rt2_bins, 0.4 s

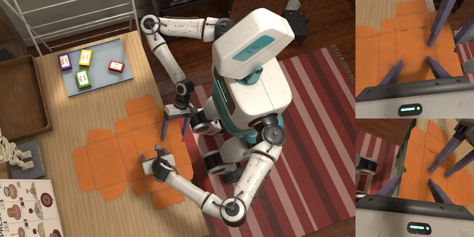R 354 31 9, 35 50 -79, 92 -1 40, 95. L 463 86 19, 0 -54 -84, -100 0 0, 85. Base. Camera 547 502 1588, -14 -32 -93, -95 32 4

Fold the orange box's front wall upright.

0 147 130 160 128 146 127 66 128 128 128 128 128 128 85 128 128 128
